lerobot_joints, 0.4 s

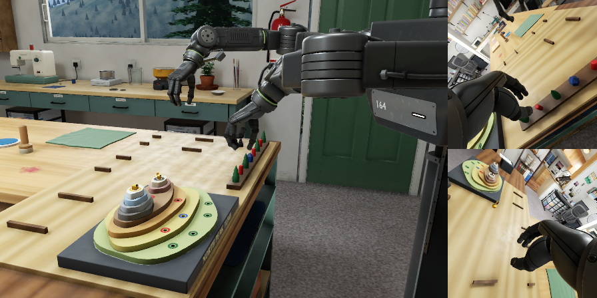R joints 115 77 -114 88 113 -56 -29, 529 -419 180, 1 1 -100, 83 56 1, 31, tips 13 18 105, 20 61 106, 5 61 106, -8 34 55, -18 33 50. L joints 90 -6 -98 98 52 -73 82, 409 -201 102, -1 0 -100, -86 50 1, 21, tips 13 -22 104, 20 -56 106, 5 -57 105, -8 -34 56, -18 -33 50. Torso joints 667. Base. Camera 663 649 366, -22 -93 -30, -97 23 1
{"right_j1.pos": 114.8, "right_j2.pos": 77.4, "right_j3.pos": -114.4, "right_j4.pos": 88.4, "right_j5.pos": 112.8, "right_j6.pos": -56.1, "right_j7.pos": -29.5, "right_grip.pos": 38, "right_thumb_x.pos": 12.7, "right_thumb_y.pos": 17.6, "right_thumb_z.pos": 104.7, "right_index_x.pos": 20.0, "right_index_y.pos": 60.6, "right_index_z.pos": 105.6, "right_middle_x.pos": 5.3, "right_middle_y.pos": 60.9, "right_middle_z.pos": 105.6, "right_ring_x.pos": -8.1, "right_ring_y.pos": 34.3, "right_ring_z.pos": 55.3, "right_little_x.pos": -17.5, "right_little_y.pos": 33.1, "right_little_z.pos": 49.9, "left_j1.pos": 90.3, "left_j2.pos": -6.4, "left_j3.pos": -98.5, "left_j4.pos": 97.6, "left_j5.pos": 52.5, "left_j6.pos": -73.5, "left_j7.pos": 82.0, "left_grip.pos": 27, "left_thumb_x.pos": 12.7, "left_thumb_y.pos": -22.5, "left_thumb_z.pos": 104.5, "left_index_x.pos": 19.6, "left_index_y.pos": -56.1, "left_index_z.pos": 105.7, "left_middle_x.pos": 5.1, "left_middle_y.pos": -56.8, "left_middle_z.pos": 105.2, "left_ring_x.pos": -8.2, "left_ring_y.pos": -33.7, "left_ring_z.pos": 55.8, "left_little_x.pos": -18.0, "left_little_y.pos": -32.7, "left_little_z.pos": 50.4, "t1.pos": 666.6, "forward.pos": 0.0, "left.pos": 0.0, "turn_left.pos": 0.0}

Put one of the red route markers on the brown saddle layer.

{"right_j1.pos": 114.6, "right_j2.pos": 77.6, "right_j3.pos": -113.7, "right_j4.pos": 84.9, "right_j5.pos": 115.6, "right_j6.pos": -59.3, "right_j7.pos": -36.0, "right_grip.pos": 39, "right_thumb_x.pos": 13.0, "right_thumb_y.pos": 17.1, "right_thumb_z.pos": 104.7, "right_index_x.pos": 20.0, "right_index_y.pos": 60.6, "right_index_z.pos": 105.6, "right_middle_x.pos": 5.3, "right_middle_y.pos": 61.5, "right_middle_z.pos": 105.5, "right_ring_x.pos": -8.1, "right_ring_y.pos": 34.3, "right_ring_z.pos": 54.7, "right_little_x.pos": -17.8, "right_little_y.pos": 33.2, "right_little_z.pos": 49.6, "left_j1.pos": 85.8, "left_j2.pos": -6.5, "left_j3.pos": -98.6, "left_j4.pos": 96.6, "left_j5.pos": 48.1, "left_j6.pos": -74.0, "left_j7.pos": 81.5, "left_grip.pos": 27, "left_thumb_x.pos": 12.6, "left_thumb_y.pos": -22.1, "left_thumb_z.pos": 104.7, "left_index_x.pos": 19.6, "left_index_y.pos": -56.1, "left_index_z.pos": 105.8, "left_middle_x.pos": 5.2, "left_middle_y.pos": -56.9, "left_middle_z.pos": 105.2, "left_ring_x.pos": -9.1, "left_ring_y.pos": -33.7, "left_ring_z.pos": 55.2, "left_little_x.pos": -17.7, "left_little_y.pos": -32.7, "left_little_z.pos": 50.8, "t1.pos": 667.6, "forward.pos": 0.1, "left.pos": 0.0, "turn_left.pos": 0.0}
